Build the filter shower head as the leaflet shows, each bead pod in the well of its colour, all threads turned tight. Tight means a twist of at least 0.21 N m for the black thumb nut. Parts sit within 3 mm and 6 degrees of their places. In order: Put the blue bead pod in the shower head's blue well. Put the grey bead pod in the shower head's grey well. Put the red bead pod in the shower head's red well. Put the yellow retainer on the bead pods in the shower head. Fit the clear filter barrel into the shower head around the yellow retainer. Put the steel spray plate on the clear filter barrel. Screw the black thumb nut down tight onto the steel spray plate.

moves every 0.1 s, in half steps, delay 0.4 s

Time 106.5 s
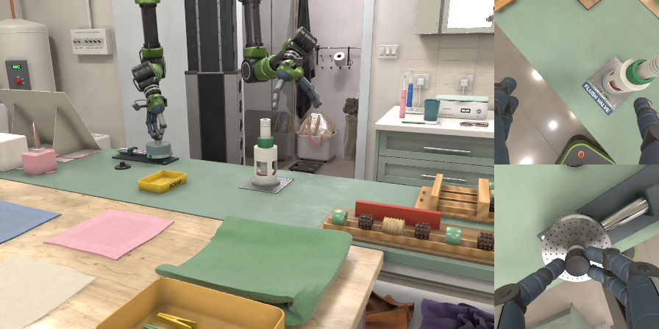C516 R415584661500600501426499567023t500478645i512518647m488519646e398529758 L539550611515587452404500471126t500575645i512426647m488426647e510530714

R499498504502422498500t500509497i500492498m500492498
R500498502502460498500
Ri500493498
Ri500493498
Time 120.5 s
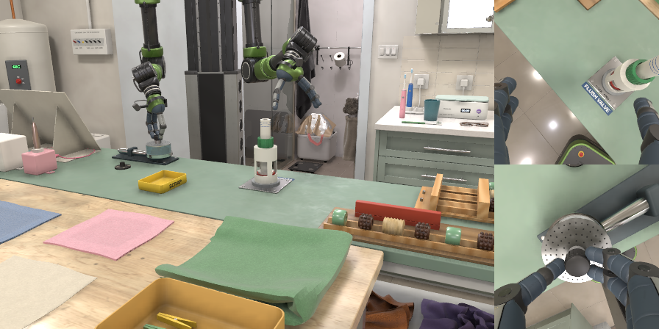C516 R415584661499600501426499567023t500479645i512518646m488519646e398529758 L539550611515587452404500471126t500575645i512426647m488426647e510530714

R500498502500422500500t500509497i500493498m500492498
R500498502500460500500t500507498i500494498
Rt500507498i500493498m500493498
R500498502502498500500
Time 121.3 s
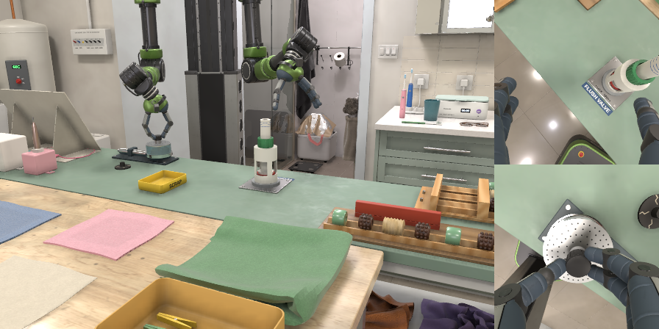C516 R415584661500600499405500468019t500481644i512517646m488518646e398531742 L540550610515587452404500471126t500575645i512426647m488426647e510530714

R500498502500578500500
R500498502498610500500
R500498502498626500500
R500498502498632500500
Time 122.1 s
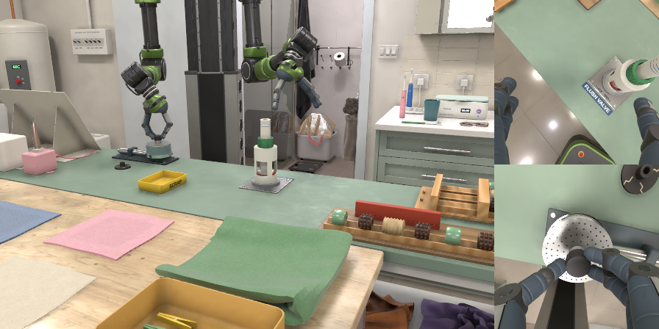C516 R415584661500600501406500535019t500481645i512517646m488518646e398530755 L540550611515587452404500471126t500575645i512426647m488426647e510530714

R502498502498462502500t500499500i500501500m500501500
R502500502500402502500t500498500i500502500m500502500
R502500502500376500500t500498500i500502500m500503500
R502498502500368498500m500502500
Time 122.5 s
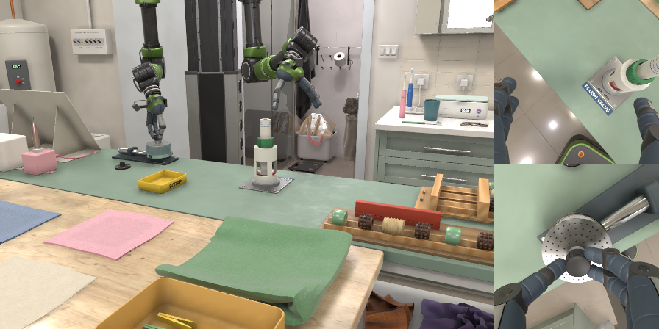C516 R415584661500600501453500588019t500481645i512517646m488518646e396528762 L539550610515587452404500471126t500575645i512426647m488426647e510530714

R500498502498366498500t500503500i500498500m500497500
R500498502498372498500t500502500m500497500
R500498502500390498500t500506499i500495499m500495499
R500498502502460500500t500508497i500493498m500494498
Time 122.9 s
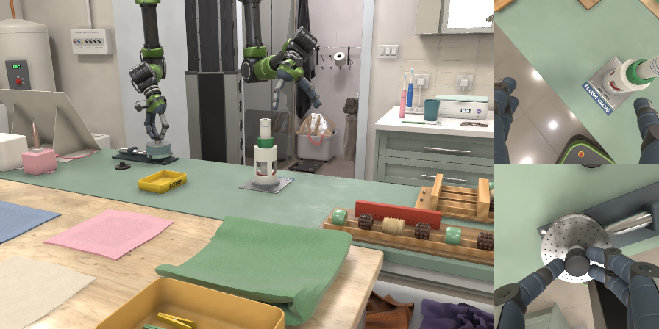C516 R415584661499600501414499551024t500478645i512520646m488521646e398530755 L540550611515587452404500471126t500575645i512426647m488426647e510530714

R500498502502538500500m500494498
R500498502500598500500t500508497i500493498m500493498
R498498502500624500500
R498498502500632500500
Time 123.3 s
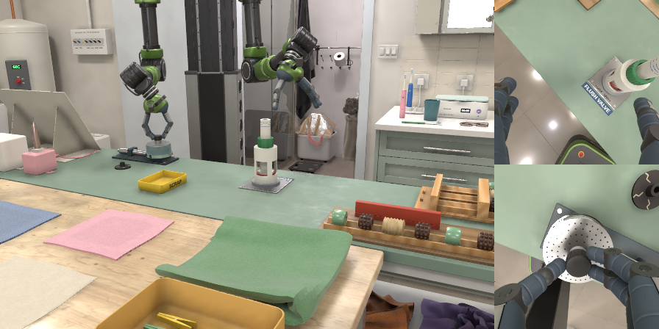C516 R415584661500600499402500480020t500481645i512518646m488518646e398531744 L539550610515587452404500471126t500575645i512426647m488426647e510530714

R498498502498634500500m500493498
R500498502498628500500
R500496502496608499500t500506499i500496499m500495499
R502496502496540499500t500502500i500499500m500499500
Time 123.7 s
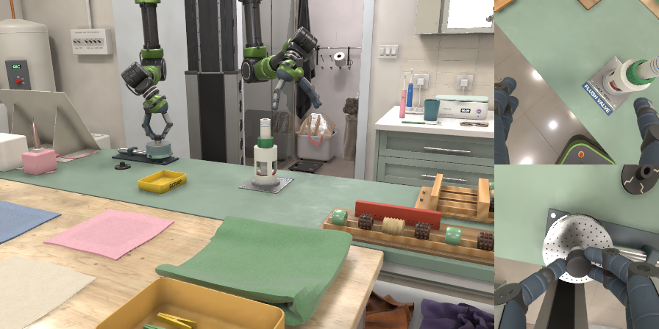C516 R415585661499600501406499535018t500481644i512517646m488517646e398530755 L540550611515587452404500471126t500575645i512426647m488426647e510530714

R502498502498464500500t500499500i500501500m500501500
R502498502500404500500t500498500i500502500m500502500
R502498502500376500500t500498499i500502499m500503499
R502498500498366500500i500502500m500502500
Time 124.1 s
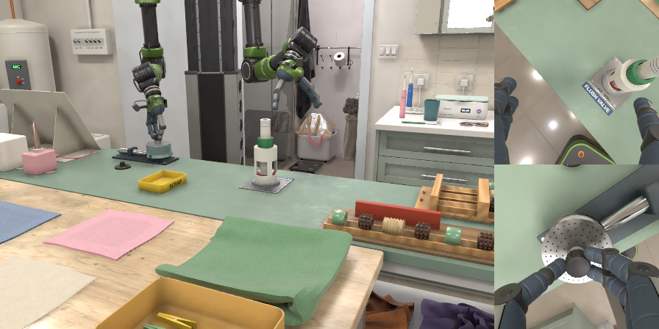C516 R415584661500600501452499588019t500481645i512517646m488518646e396528762 L540550610515587452404500471126t500575645i512426647m488426647e510530714

R500498502498366498500t500499500i500500501m500500501
R500498502500372498500t500504500i500496500m500496500
R499498504500392498500t500507498i500493498m500493498
R500498502500460500500t500509497i500493497m500492497
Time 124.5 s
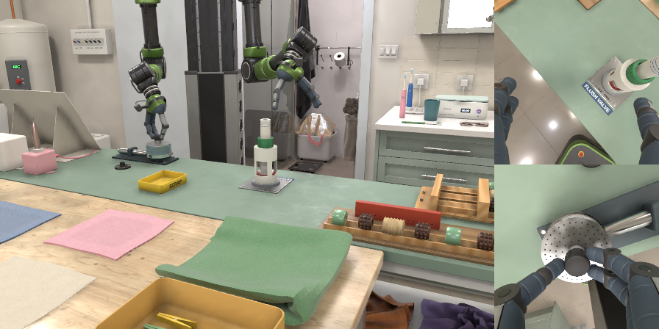C516 R415584661499600501414499551024t500478645i512519646m488520646e398530755 L540550611515587452404500471126t500575645i512426647m488426647e510530714

R500498502500538500500t500507498
R500498502502598500500i500495498m500494498
R500498502500624500500t500504499i500497499
R500498502500632500500m500495499
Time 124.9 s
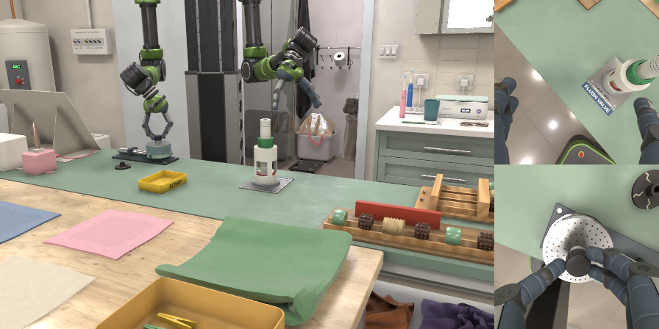C516 R415584661500600499402500481020t500481644i512518646m488518646e398531745 L539550610515587452404500471126t500575645i512426647m488426647e510530714

R498498502498634500500t500506498i500496499m500494498
R498498500498628500500t500507498i500495499
R500498500498608500500t500506498i500496499
R502496500498540502500t500502500i500499500m500499500
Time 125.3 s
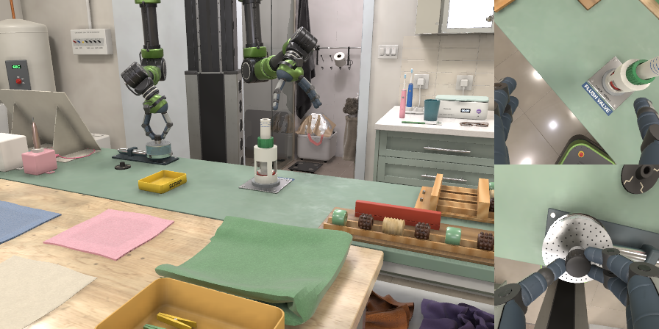C516 R415585661500600501406499535020t500481644i512517646m488518646e398530755 L540550611515587452404500471126t500575645i512426647m488426647e510530714

R502498502498462502500t500499500i500501500m500501500
R500498502498404500500t500498500i500502500m500502500
R502498502498376500500t500498500m500502500
R502498502498368498500
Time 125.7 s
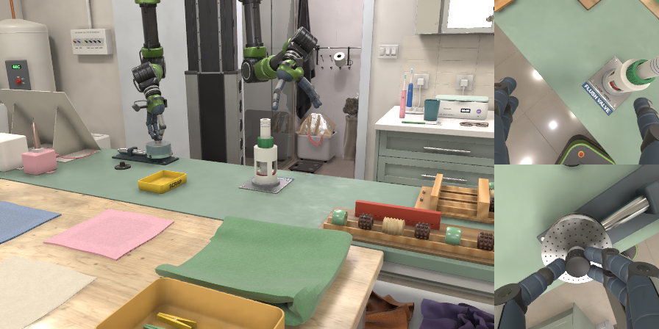C516 R415585661500600501452499588020t500481644i512517646m488518646e396528762 L540550611515587452404500471126t500575645i512426647m488426647e510530714

R502498502500366498500t500499501
R500498502500372498500t500503499i500497499m500497499
R500498502500390498500t500507498i500494498m500494498
R500498502500460500500t500509497i500492498m500493498
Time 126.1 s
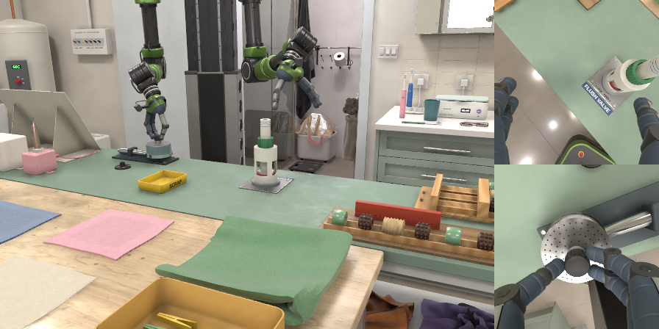C516 R415584661499600500414499551024t500478645i512519647m488520646e398530755 L540550610515587452404500471126t500575645i512426647m488426647e510530714

R500498502502538500500
R500498502502598500500m500493498
R500498502500624500500
R500498502500632500500
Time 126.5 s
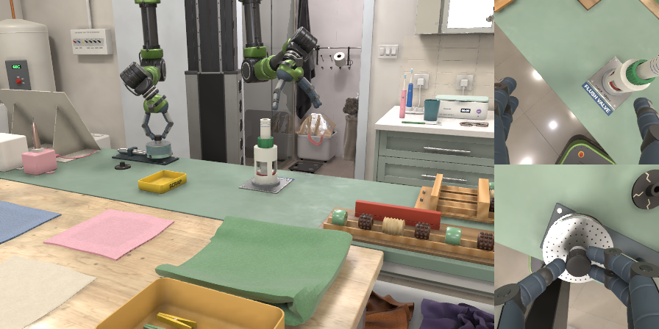C516 R415584661500600499402500480020t500481644i512518646m488518646e398531745 L539550610515587452404500471126t500575645i512426647m488426647e510530714

R498498502498634500500
R500498502498628500500
R500498502498608502500t500505499i500496499m500496499
R502498502498540502500t500502500i500499500m500499500
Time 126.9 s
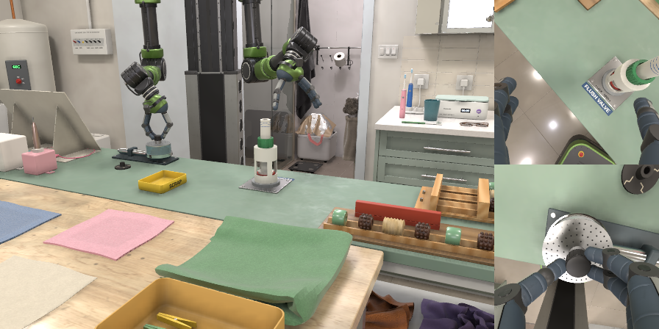C516 R415584661500600501406499535019t500481644i512517646m488518646e398530755 L540550611515587452404500471126t500575645i512426647m488426647e510530714

R502498502498464500500t500499500i500501500m500501500
R502498502498404500500t500498500i500502500m500502500
R502500502498376500500
R502498500498366500500
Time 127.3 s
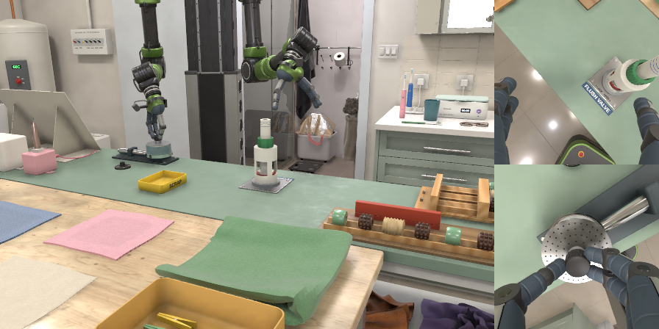C516 R415584661500600501452499588019t500481644i512517646m488517646e396528762 L540550611515587452404500471126t500575645i512426647m488426647e510530714

R500498502500366498500t500498500
R500498502500372498500t500502500i500497500m500498500
R500498502500384498500t500506499i500494499m500495499
R500498502500422498500t500509497i500492497m500493498
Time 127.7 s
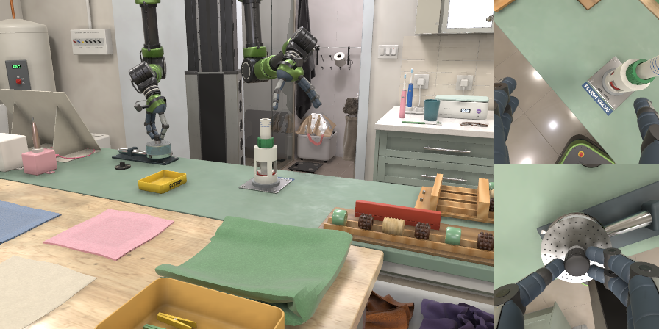C516 R415585661499600500414499551024t500478645i512519646m488519646e398530755 L540550610515587452404500471126t500575645i512426647m488426647e510530714

R500498502502460500500t500507498i500493498
Rt500507498i500493498m500493498
Rt500505499i500494499m500494499
Rt500504499i500495499m500495499
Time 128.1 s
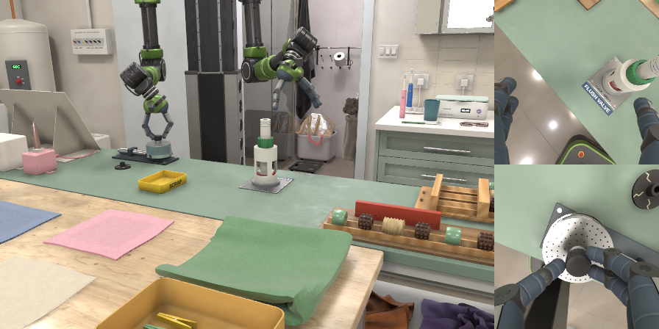C516 R415585662500600499402500478020t500481644i512518647m488518646e398531744 L539550610515587452404500471126t500575645i512426647m488426647e510530714

R500498500500508500500
R500498500500540500500
R500498500498578500500
R500498500498610500500
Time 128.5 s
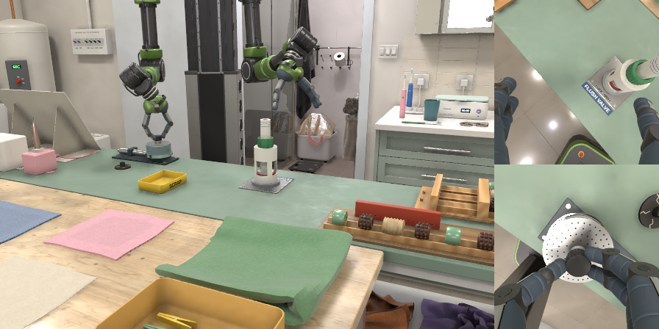C516 R415584662500600500405500468019t500481644i512517647m488518646e398531742 L540550611515587452404500471126t500575645i512426647m488426647e510530714

R500498500498626500500
R500498500500632500500
R500498502500632500500
R500498500498626500500
